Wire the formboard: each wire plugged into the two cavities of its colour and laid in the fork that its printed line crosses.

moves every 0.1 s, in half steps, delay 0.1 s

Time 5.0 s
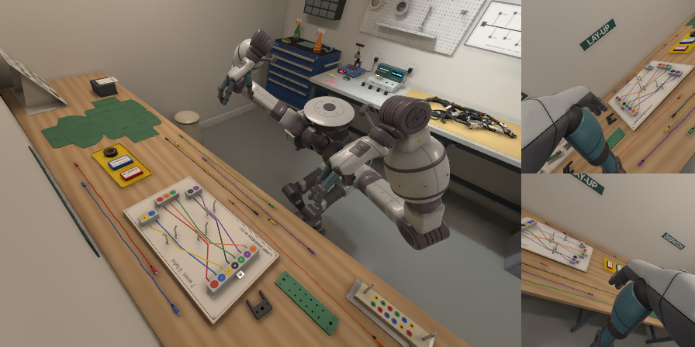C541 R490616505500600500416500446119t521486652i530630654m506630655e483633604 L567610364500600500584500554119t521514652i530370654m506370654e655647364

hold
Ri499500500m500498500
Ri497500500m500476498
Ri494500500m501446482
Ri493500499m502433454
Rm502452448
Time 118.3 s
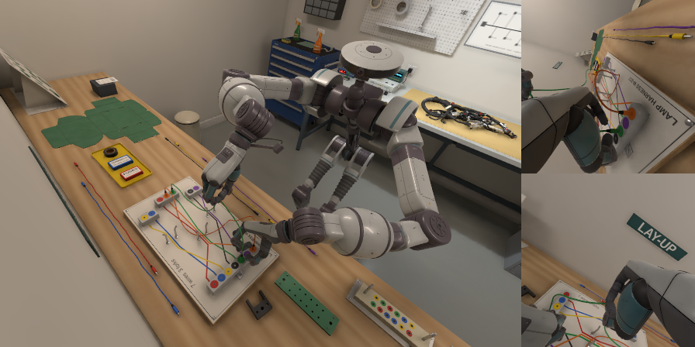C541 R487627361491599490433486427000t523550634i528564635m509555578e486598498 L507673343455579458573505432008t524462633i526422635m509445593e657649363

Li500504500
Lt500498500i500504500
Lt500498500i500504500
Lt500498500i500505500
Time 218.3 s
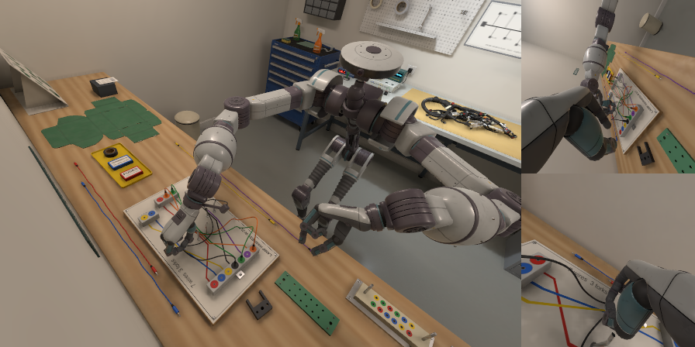C541 R456682352498600497432496427000t524551634i528565635m509556579e490625488 L552635334452579463573512433010t522464653i523421655m508446593e701618362

R496524500
R496518500t502513491i502488491m500499503
R500512500t501495497i499506498m500500507
Rt501483502i498518501m500498510
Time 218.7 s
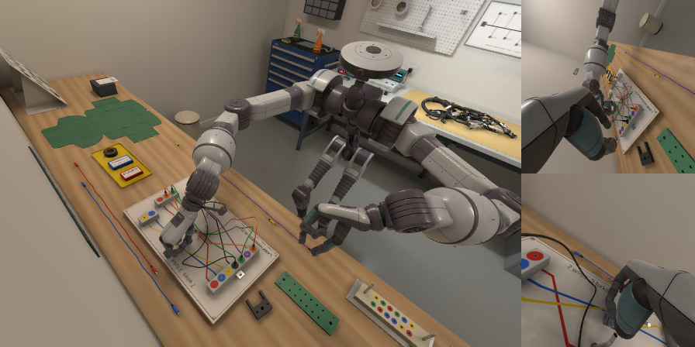C541 R455685352498600498432497427000t524551632i530565633m509555582e491626488 L552635334452579463573512433010t522464653i523421655m508446593e701618362

Rt501480502i497519502m500499511
Rt500479503i497513502m500500507
Rt501483501m500501504
Rt501486500i499501500
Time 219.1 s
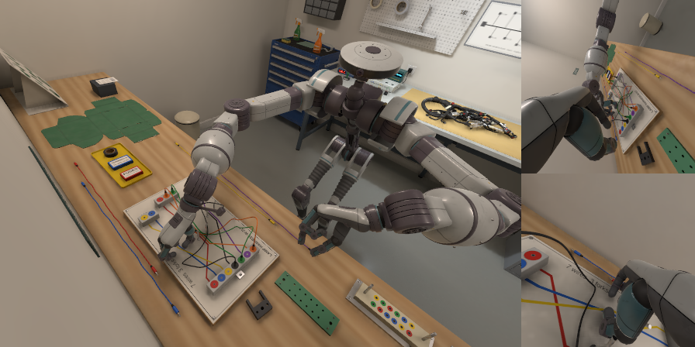C541 R455685352500600498432499426015t523533634i526584635m509554592e491626487 L552636334452579463573512433010t522464653i523421655m508446593e701618362

Rt502490500
hold
hold
R511500501t503496500
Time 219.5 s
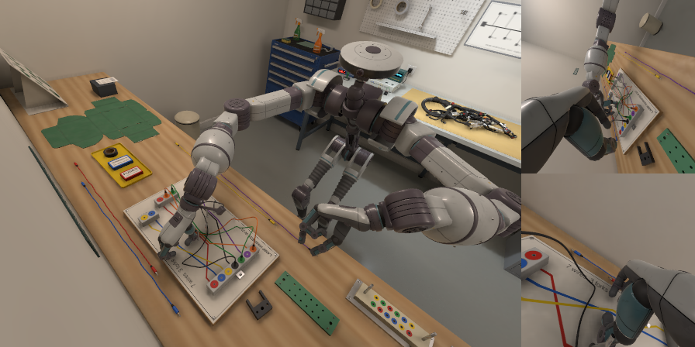C541 R455685352500600498433498426022t523527633i525584635m509555593e491626488 L552636334452579463573512433010t522464653i523421655m508446593e701618362

R512498502t503498500
R514496503t503499500
R514492503t503500499
R514486503t503500498
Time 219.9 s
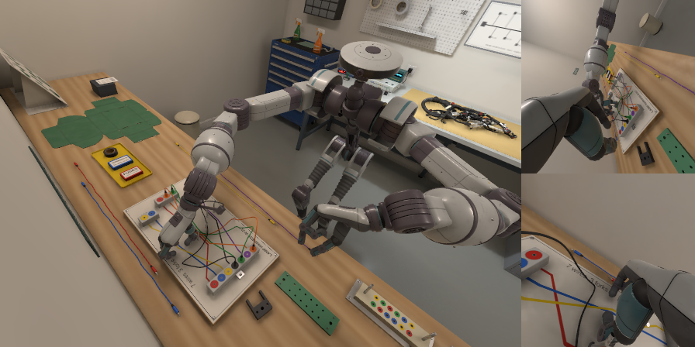C541 R455685353500600498433499426018t523530633i525584635m509555593e490626488 L552636334452579463573512433010t522464653i523421655m508446593e701618362

R513478500t503498499
R513468498t503495501
R511458497t503494502
R511434497t504494502
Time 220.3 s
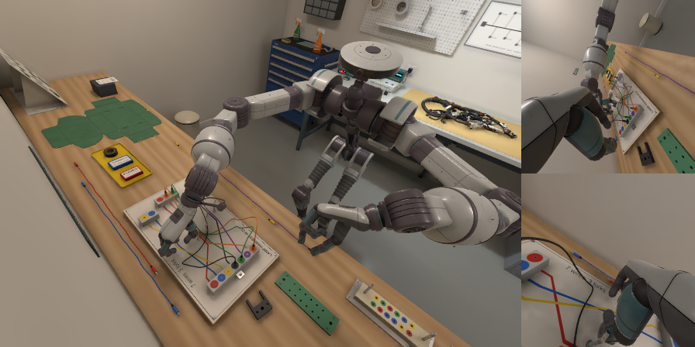C541 R455680354499600497433497426018t523531632i525584635m509555593e489624490 L552635334452579463573512433010t522464653i523421655m508446593e701618362

R512408499
R518392517t505495501
R519394544t501496501i500498500
R516424581t498504500i501495500
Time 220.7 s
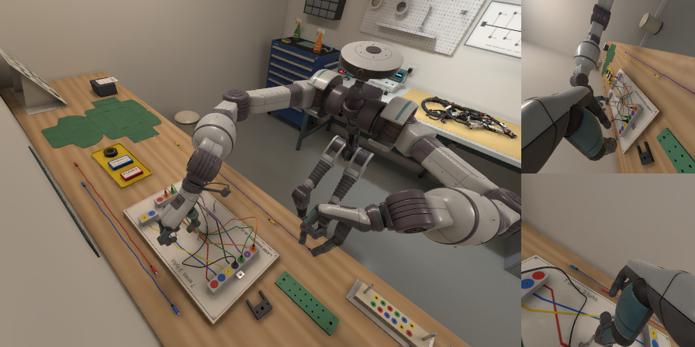C541 R458661357497600497433496426023t527525633i526583635m509555593e487615494 L553635334452579463573513433010t522464653i523421655m508446593e701618362

R518456607t497505500
R521476618t498505500i501495500
R525478615t499505500i500495500
R522480598t500505500i500495500
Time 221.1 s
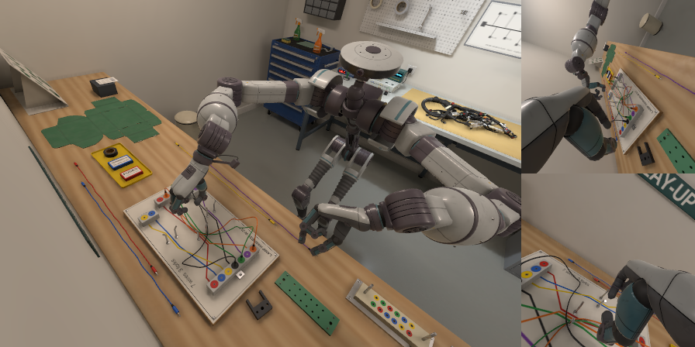C541 R462654379497600496432495427015t524531634i527577635m509555593e478612516 L552635335452579463573512433010t522464653i523421655m508446593e701618362

R519484578t500505500i500495500
R513490552t500505500i501495500
R507496533t500504500i501495500
R502500517t500504499i501495500
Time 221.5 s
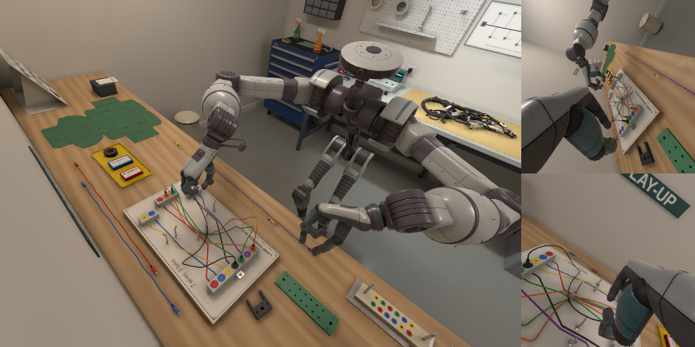C541 R466651391497600497432496427005t524537634i527571636m509555593e475611528 L552635334452579463573513433010t522464653i523421655m508446593e701618362

Rt500505499i500495500
Rt500505500i500496500
Rt500505500
Rt500505500
